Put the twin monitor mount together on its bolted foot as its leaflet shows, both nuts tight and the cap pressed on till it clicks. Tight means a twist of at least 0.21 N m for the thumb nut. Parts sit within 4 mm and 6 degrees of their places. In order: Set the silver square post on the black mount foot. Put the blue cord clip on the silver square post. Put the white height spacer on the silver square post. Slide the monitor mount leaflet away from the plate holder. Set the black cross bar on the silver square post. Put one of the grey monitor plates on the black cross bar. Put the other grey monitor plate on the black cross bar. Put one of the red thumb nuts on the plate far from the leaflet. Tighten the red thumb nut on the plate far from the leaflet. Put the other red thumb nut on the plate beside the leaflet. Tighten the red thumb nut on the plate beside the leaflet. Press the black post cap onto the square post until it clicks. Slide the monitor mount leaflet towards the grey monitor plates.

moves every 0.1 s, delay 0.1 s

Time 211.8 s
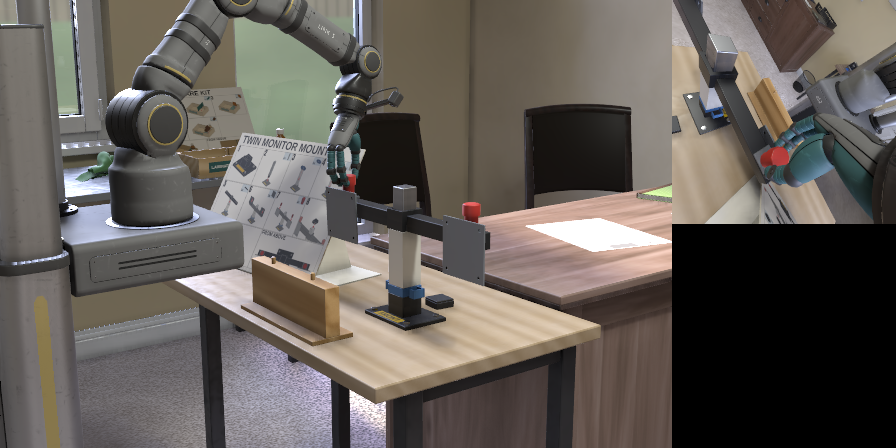C513 R505572671512598516443521420026t513520605i520557606m506559606e455488643

R502498499500442500500i500506500
R502498500500437500500i500503500
R502499500500437499500t500499500
R502499500500437499500m499500500
R501499501500437499500
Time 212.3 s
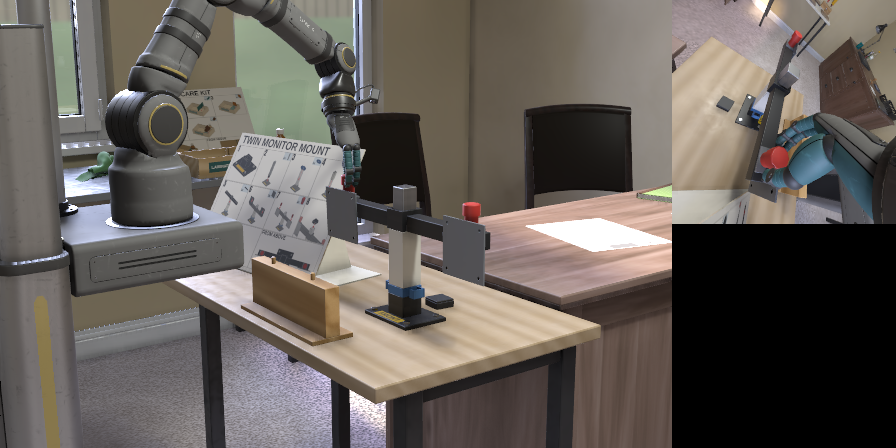C513 R505572671495598521523522405035t513515605i520563606m506563606e448483638

R501499501499436500500
R501500501499437499500
R501500501500438499500
R501499501500440499500
R501499501500444500500
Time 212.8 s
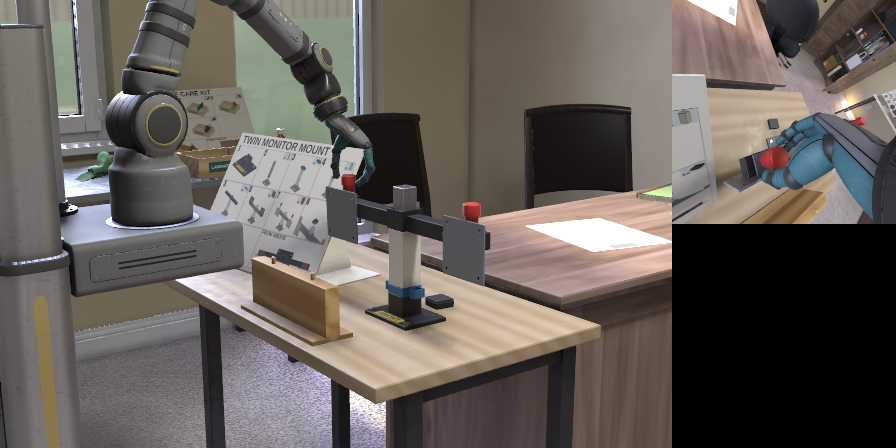C513 R505572671480598507593521469035t513515605i520563606m505563606e441477629

R501499501500449500500
R501499501500453499500
R501500500500455499500
R501500500500456500500
R501500501500454500500
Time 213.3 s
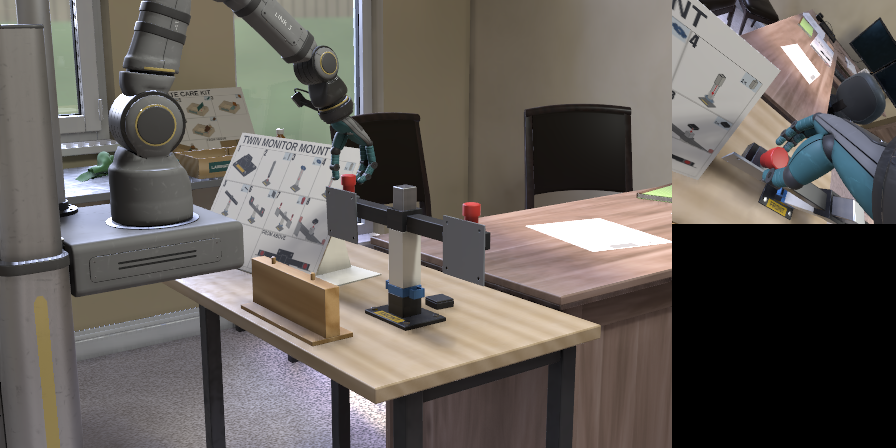C513 R505572671482598490586520547035t513515605i520563606m505563606e440476623

R500500501500452500500
R499500501500447500500e523507489
R499500500500443500500
R499500500500439500500
R499500500500437500500
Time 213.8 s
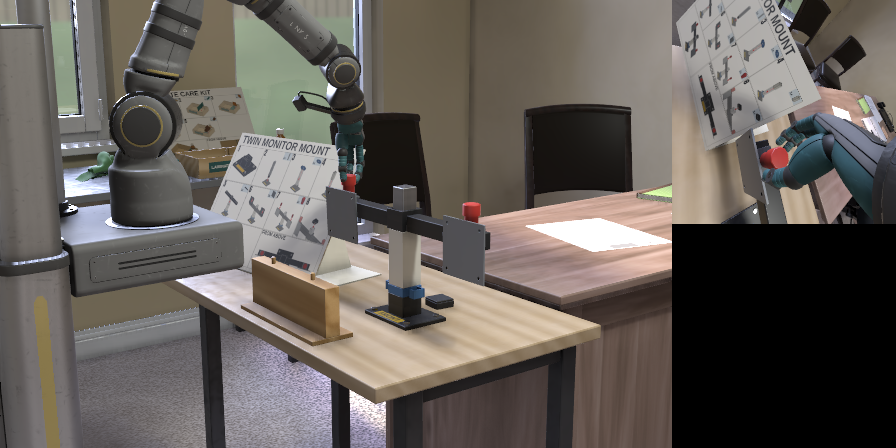C513 R505572671494598480527521594035t513515605i520563606m505563606e448478619

R499501500500436500500
R499501499500436500500
R499501498500437500500
R499501498500441500500
R500500499500460500500
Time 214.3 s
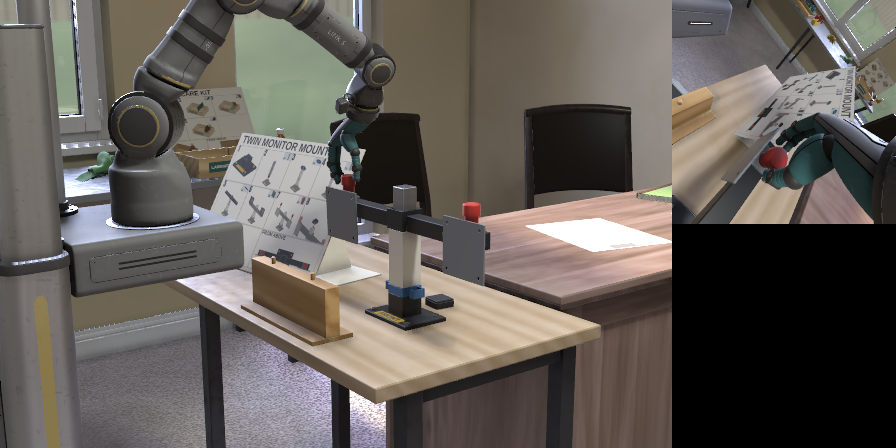C513 R505572671514598485434520572035t513515605i520563606m505563606e463486618

R500500499500481500500
hold
hold
hold
R501500500500501499500t500504500i500496500m500496500
R501500500500502499500t500506500i500494500m500494500
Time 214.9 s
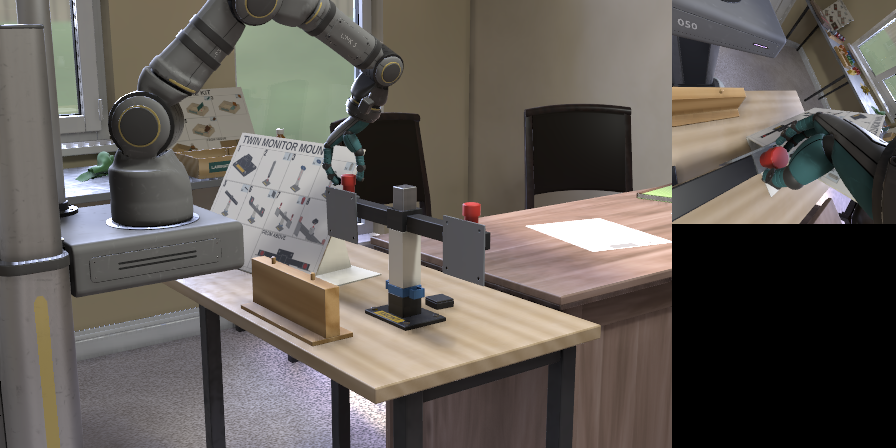C513 R505572671518598492413520545035t513515605i520563606m505563606e467489619

R500500500500503500500t500506500i500494500
R500499500500504500500t500506500i500494500m500494500
R500499500500504500500t500506499i499497499m500497499
R501500500500507500500t502519494i498491497m500491496
R501500501500524500500t503531487i498486495m500486493
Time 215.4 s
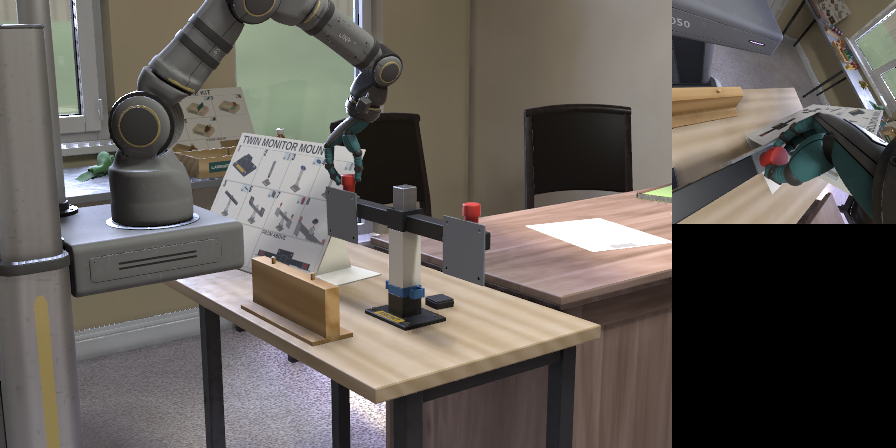C513 R505572671519598491415521549024t513521605i520557606m505557606e466489619

R501499501499544500500i498486495
R501499501500558500500t503528488i498485495
R502499501500563500500t504527489m499487495
R502499500501563500500t504525490i498487496m499488495
R502499500500563500500t504523492i498489497m499489496
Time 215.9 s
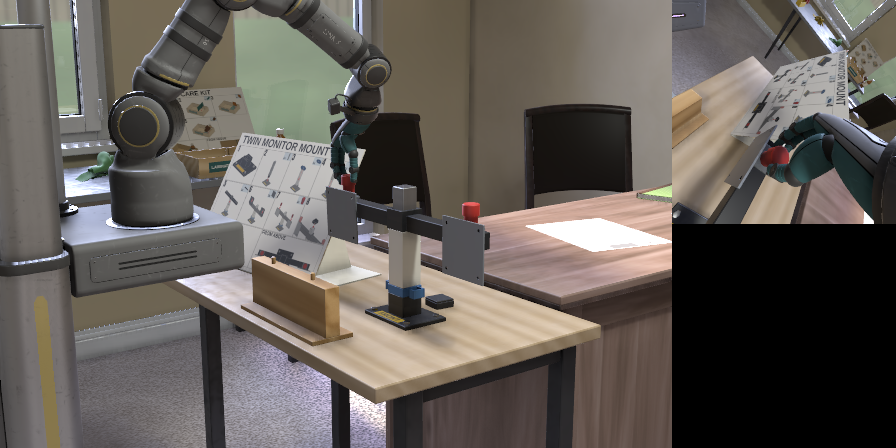C513 R505573671508598481463521591020t512523604i521556605m506556605e458483617

R502499499500562500500t504520493i498490497m500490497
R502499499500561499500t504518494m500491497
R502499499501557499500t503517495i498491498
R502499499501552499500t503516495m500492497
R502499499501548500500i498492498
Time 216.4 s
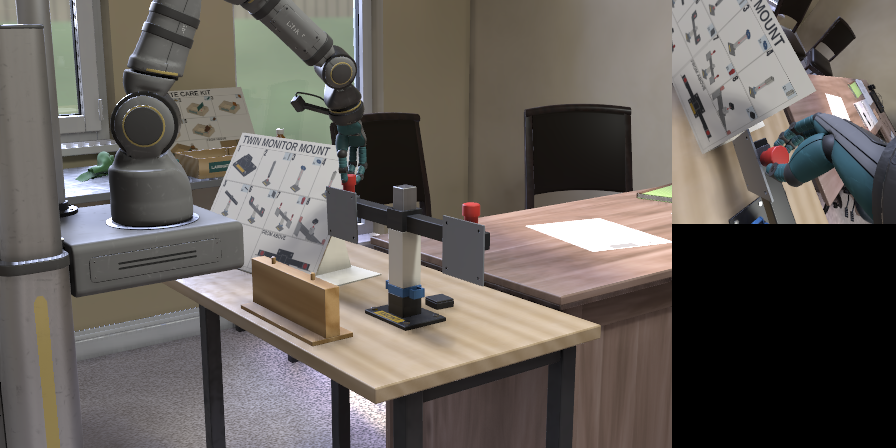C513 R505573671489598482555521581021t513523604i521556605m505556605e444477621

R501499499500545500500t502515496m500493498
R501499499500544500500t502516495
R501499499500545500500t503517494i498491497m499492497
R501500499500547500500
R501500499499550500500t504518494i499490497
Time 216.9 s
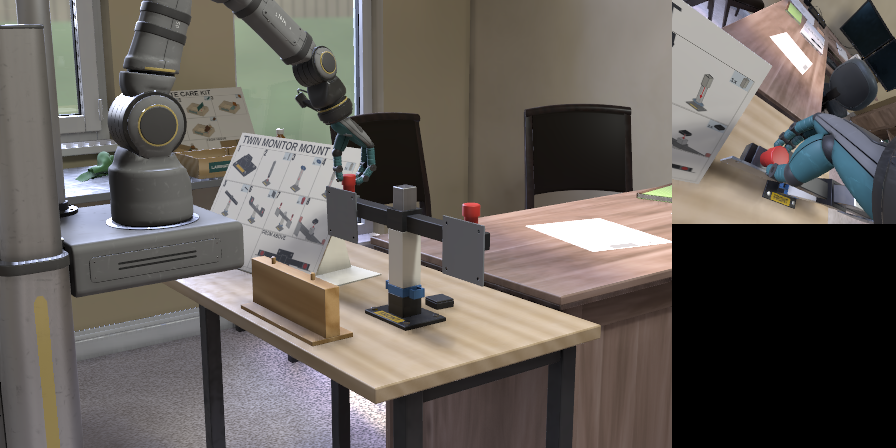C513 R505573671480598496595521523021t512523604i520556605m505556605e439476625

R501500498499555500500t504521493i499489497m500490496
R500500498499559500500t504524492i498487497m500489496
R500500498500562500500i498487496
R499500498500563500500
R499500498500564500500t503522492i498488496m500490496
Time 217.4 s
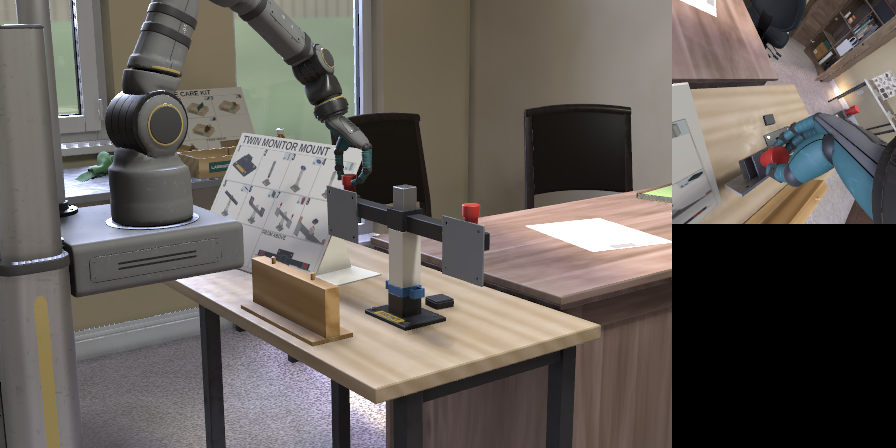C513 R505573671484598513578521441020t513523604i520556605m505556605e443479632

R499500498499564500500t503520493i498490497m500491497
R498500499500564501500t503519494i498491497m500492497
R498500499500563501500t503518495m500493498e521515514
R499500500501563501500t503517495
R499500500501559500500i498491498
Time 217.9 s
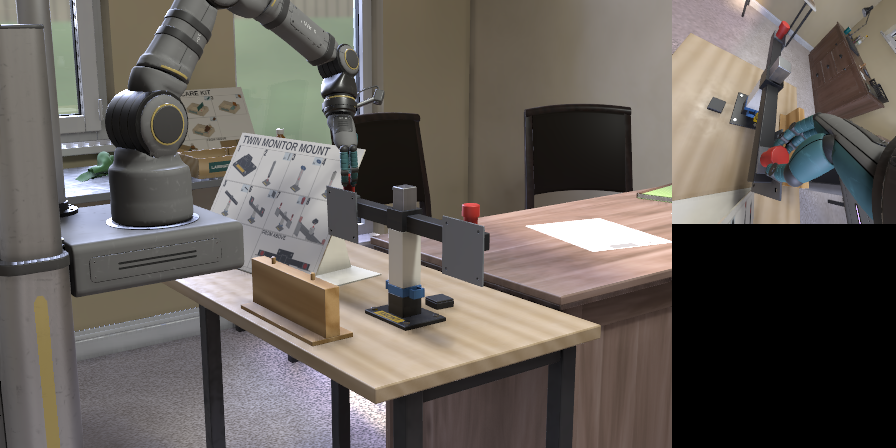C513 R505573671503598520491521403020t513523604i521556605m505556605e450485642

R500500500500541500500
hold
Rt503516495
Ri499492497
R500500499501500500500m500494498
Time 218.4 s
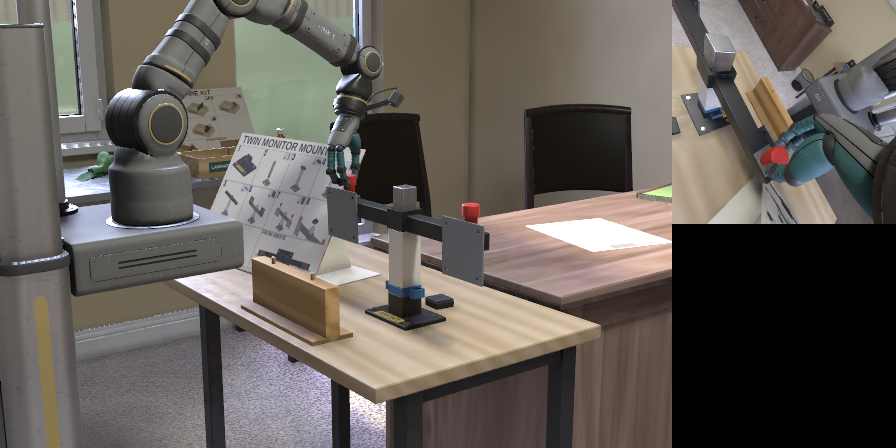C513 R505573671513598515440520422021t513522604i520556605m505556605e455489644

hold
Rt503518494i498491497m500493497
Rt502515496i498493498m500494498
R501500499500499500500t501505499i499497500m500498500
R501499499500498500500t500499500i500501500m500501500
R501499499500497500500t500499500i501501500m500502500
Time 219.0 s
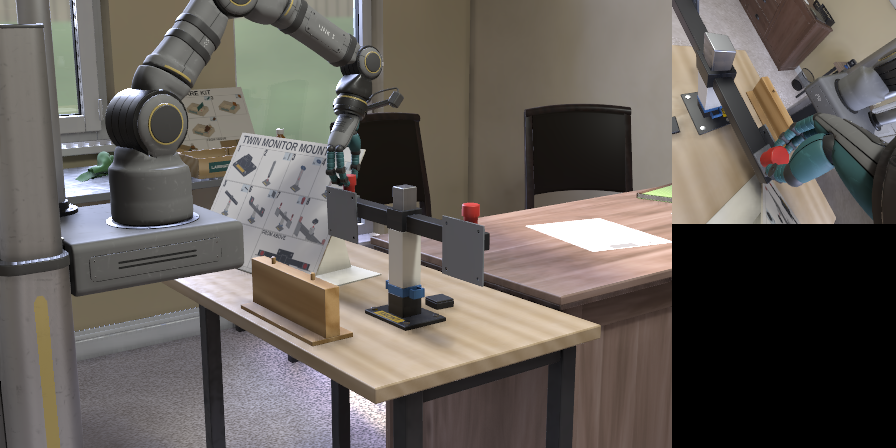C513 R505573671513598516440521422021t513522605i520556605m505556605e455489643

R501500499500493500500t500499500i501502500m500502500
R501499499500474500500t500498500i500503500m500503500
R502498499500454500500t500495500i500505500m500506500
R502498499500440500500t500495500
R502499500500435500500m501503500
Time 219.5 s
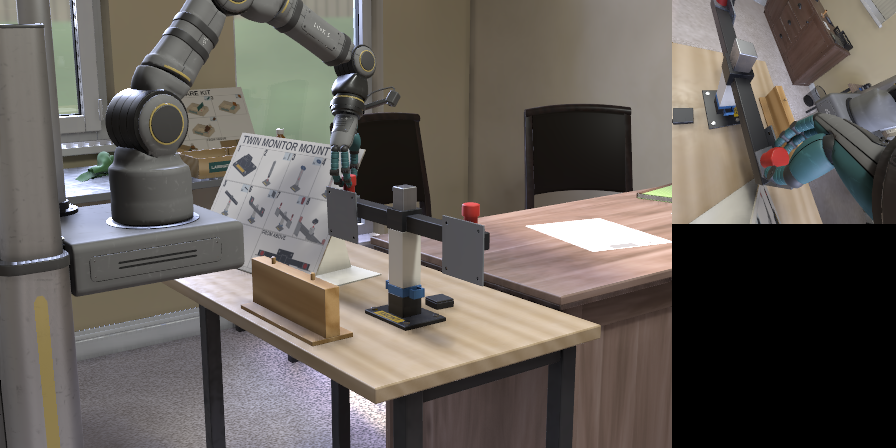C513 R505572671508598519466521408029t513518605i521560605m505560605e453487643

R502499500500434500500t500499500i499502500
R502499500500434500500
R502499500500435500500
R501499501500435500500
R501499501500435499500
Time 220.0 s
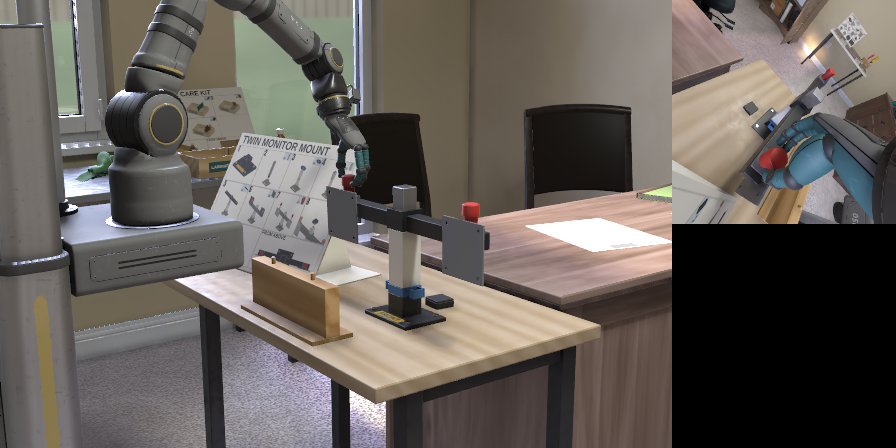C513 R505572671486598516562521425035t513515605i520563605m506563605e444480635

R501499502500436499500
R501500501500440499500
R501500501500444500500
R501500501500449500500
R501499501500453499500
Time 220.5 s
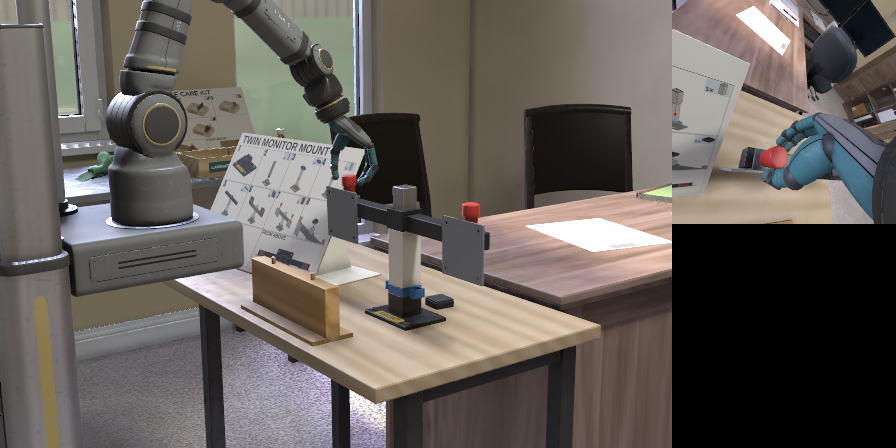C513 R505572671479598498597521511035t513515605i520563605m506563605e440476626

R501499501500455499500
R500500500500454500500
R500500501500452500500
R500500501500448500500
R499500501500443500500
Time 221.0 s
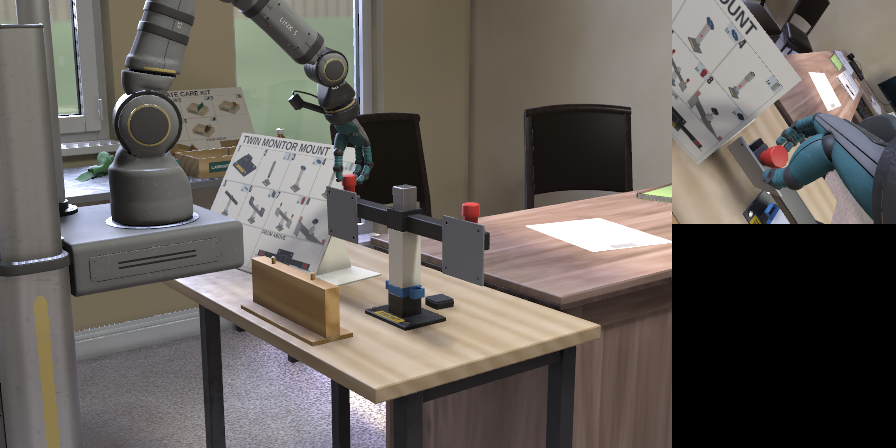C513 R505572671487598484564521574035t513515605i520563605m506563605e443477622

R499500500500438500500
R499500500500435500500e534515491
R499500500500434500500
R499500499500434500500
R499500498499435500500
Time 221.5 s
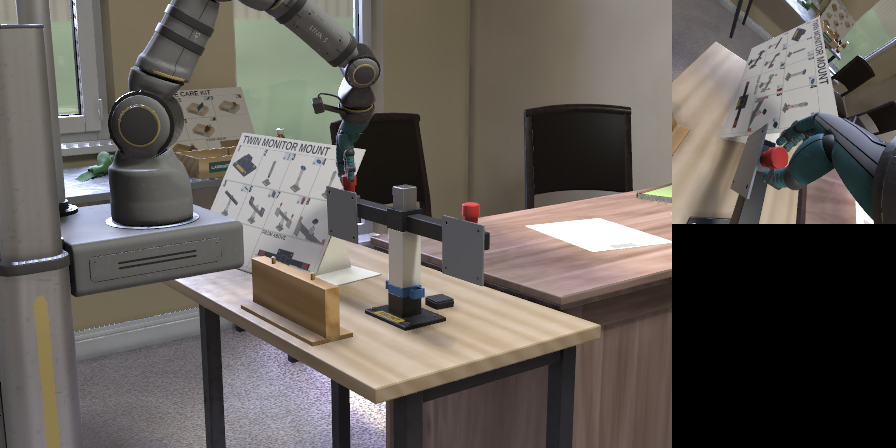C513 R505572671506598480474521594035t513515605i520563605m506563605e456482618

R499500498499435500500
R499500498499435500500
R500501498499435500500
R500501498499435500500
R500501498499435500500
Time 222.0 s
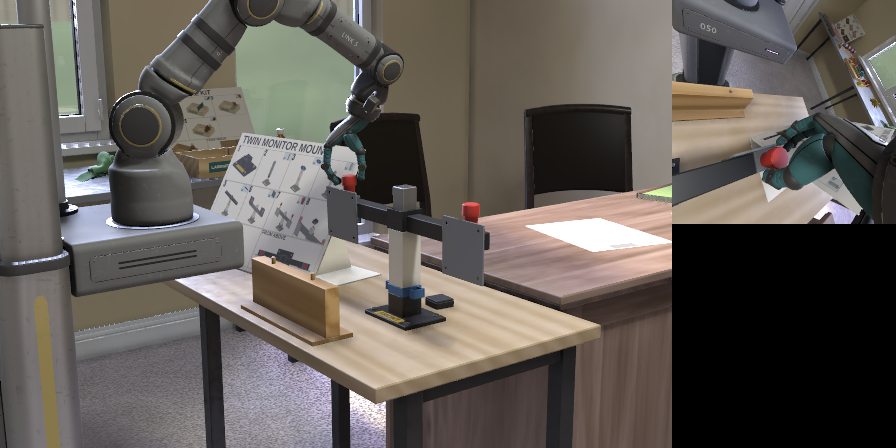C513 R505572671521598495405521524035t513515605i520563605m506563605e468491620

R501500498499438500500
R501500499500458500500
R500500500500480500500
hold
hold
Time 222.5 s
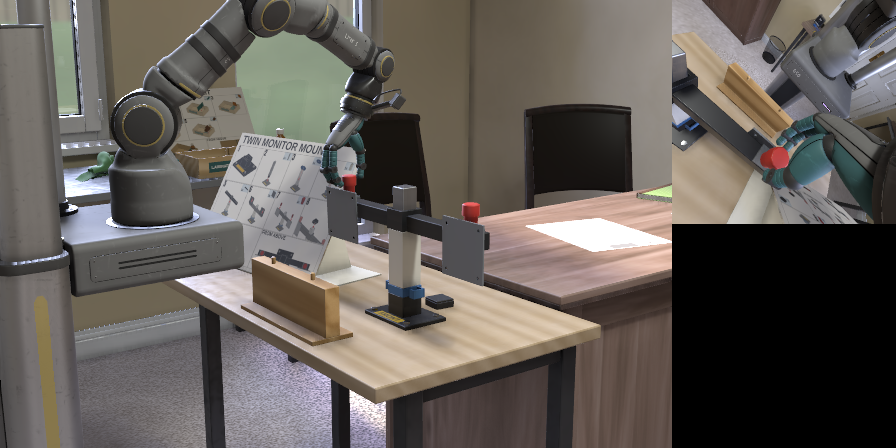C513 R505573671518598511416521450035t513515605i520563605m506563605e471494625

hold
R501500500500501500500t500504500i500498500m500497500
R501499500500502500500t500510500i500492500m500491500
R500499499500503500500t500507500i500493500m500494500
R500500499500504499500t501511497i500495499m500495498
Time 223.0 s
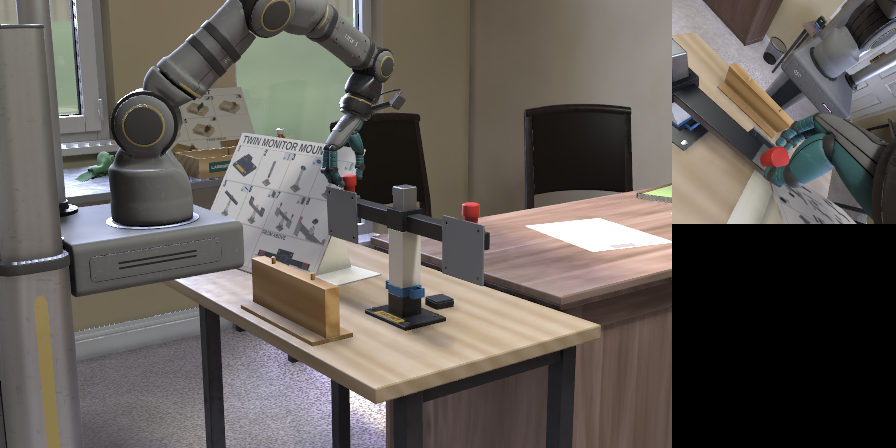C513 R505573671518598511416521451026t513520605i520559605m506558605e471494625

R500500499500504500500t502524491i499491497m499490495
R500500500500507500500t505536482i498485494m499484492
R500499501500525500500t504534484
R500499502500547499500t503527489i498487496m499485494
R500499502500561499500t503525490i498488497m499486495
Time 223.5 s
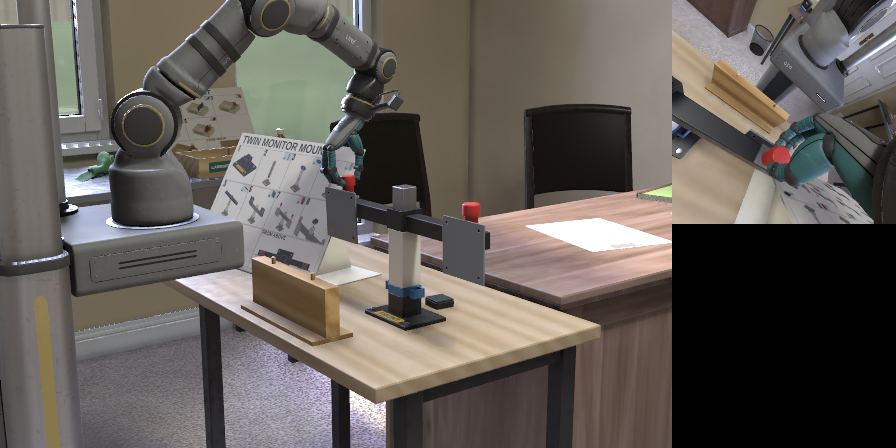C513 R505573671520598506407521470020t513524604i520557604m505558605e471494624

R500499502501565500500
R500499502501566500500
R501499501501566500500t503528488i499487496m500486494
R501499501501566500500t503531486i499485495m500484493
R502499501501566500500t504534483i498483494m500482492
